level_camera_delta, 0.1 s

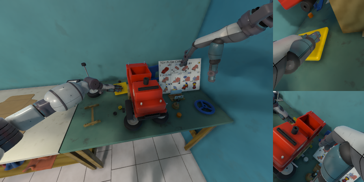R 255 188 354, 0 100 0, -40 0 92, 119, tips 21 -14 152, 30 130 154, 6 130 155. L -230 603 610, 2 100 4, -62 4 -78, 36, tips 72 -128 92, 37 -178 119, 7 -191 125. Base. Head -9 41. Camera 1413, 0 66 75, 100 0 0

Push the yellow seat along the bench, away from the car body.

R500501501500500500500 L466507497496495502485t500500500i500500500m496512511 B500500500 E499500
